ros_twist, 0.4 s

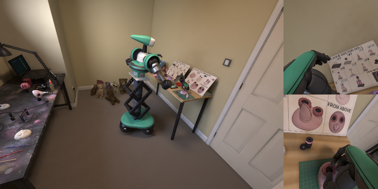R 547 -321 48, 12 16 -98, 76 -65 -2, 9, tips 18 30 106, 18 65 108, 6 43 74, -10 41 65, -21 39 59. L 489 306 317, 64 -23 -74, -77 -9 -63, 96, tips 15 12 123, 21 -106 124, 4 -106 125, -13 -107 122, -28 -104 102. Base. Camera -687 -1365 782, 41 76 -50, 90 -44 6

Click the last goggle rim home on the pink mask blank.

right_twist: {linear: {x: -0.016, y: 0.006, z: 0.029}, angular: {x: 0.03, y: -0.03, z: -0.07}}
right_gripper: {position: 0.024}
right_thumb: {thumb_x: -0.005, thumb_y: -0.030, thumb_z: 0.005}
right_index: {index_x: -0.005, index_y: 0.031, index_z: 0.001}
right_middle: {middle_x: 0.000, middle_y: 0.000, middle_z: 0.000}
right_ring: {ring_x: 0.000, ring_y: -0.003, ring_z: 0.003}
right_little: {little_x: 0.000, little_y: 0.000, little_z: 0.000}
left_twist: {linear: {x: 0.000, y: 0.000, z: 0.000}, angular: {x: 0.00, y: 0.00, z: 0.00}}
left_gripper: {position: 0.096}
left_thumb: {thumb_x: 0.000, thumb_y: 0.000, thumb_z: 0.000}
left_index: {index_x: 0.000, index_y: 0.000, index_z: 0.000}
left_middle: {middle_x: 0.000, middle_y: 0.000, middle_z: 0.000}
left_ring: {ring_x: 0.000, ring_y: 0.000, ring_z: 0.000}
left_little: {little_x: 0.000, little_y: 0.000, little_z: 0.000}
cmd_vel: {linear: {x: 0.000, y: 0.000}, angular: {z: 0.000}}
